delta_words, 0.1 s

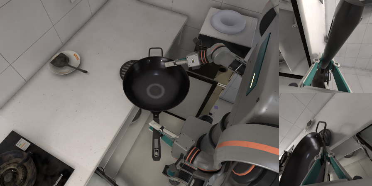R 135 825 676, -84 51 20, 49 52 70, 4. L 39 790 304, -73 18 66, 1 -96 27, 22. Camera 1333, -2 86 51, 100 3 0

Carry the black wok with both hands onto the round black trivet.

R left 32 up 19 away 37 cw 1 tipleft 1 close 4 L left 42 up 17 away 42 tipaway 1 cw 2 tipleft 1 close 22
